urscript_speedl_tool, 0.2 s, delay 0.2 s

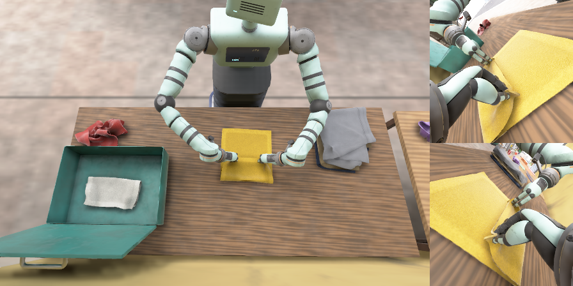R 65 1098 302, 0 100 7, 100 0 -6, 1, tips 11 32 106, 18 46 106, 3 45 107. L 228 1097 292, 0 100 7, 100 0 -6, 0, tips 12 -33 104, 18 -43 105, 4 -44 106. Base. Camera 1135, -1 94 33, 100 1 0

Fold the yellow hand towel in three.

speedl(in_tool([0.000, 0.000, 0.000, 0.00, 0.00, 0.00]), a=5) # right
rq_move(255) # right
set_thumb([0.000, 0.000, 0.000]) # right
set_index([0.000, 0.000, 0.000]) # right
set_middle([0.000, 0.000, 0.000]) # right
speedl(in_tool([0.000, 0.000, 0.000, 0.00, 0.00, 0.00]), a=5) # left
rq_move(202) # left
set_thumb([-0.050, 0.273, 0.102]) # left
set_index([0.010, -0.140, 0.063]) # left
set_middle([-0.001, -0.120, 0.037]) # left
set_base([0.000, 0.000, 0.00])
